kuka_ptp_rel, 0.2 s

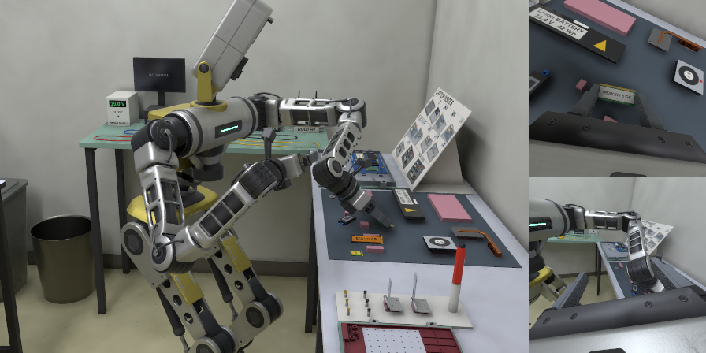R joints 34 24 -6 110 -62 88 -62, 367 -81 1009, -22 97 -8, 90 23 36, 110. L joints 96 16 -110 96 -124 103 129, 519 137 832, 51 56 -65, 74 -67 0, 63. Torso joints 282. Base. Camera 1055 -1197 1415, -54 78 -32, 82 57 2

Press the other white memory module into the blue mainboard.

L: PTP_REL {A1 1.09, A2 0.38, A3 0.79, A4 0.40, A5 0.79, A6 0.66, A7 -0.83}
L: GRIP(58.7)
